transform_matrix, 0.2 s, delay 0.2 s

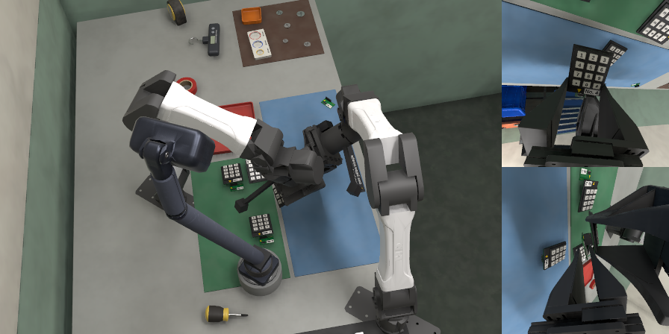R 226 14 98, -51 61 -61, -60 25 76, 15. L 190 27 93, 51 -14 -85, 60 77 23, 50. Camera -444 -389 1316, 43 36 -83, 54 -84 -8
right matrix: -0.614 -0.604 -0.508 0.226 -0.752 0.253 0.609 0.014 -0.239 0.756 -0.609 0.098; gripper: 0.015
left matrix: -0.623 0.596 0.506 0.190 0.624 0.769 -0.137 0.027 -0.471 0.230 -0.851 0.093; gripper: 0.050

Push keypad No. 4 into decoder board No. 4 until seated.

right matrix: -0.639 -0.612 -0.465 0.241 -0.732 0.299 0.612 0.008 -0.236 0.732 -0.639 0.100; gripper: 0.014
left matrix: -0.621 0.596 0.510 0.192 0.623 0.770 -0.141 0.026 -0.476 0.230 -0.849 0.092; gripper: 0.040
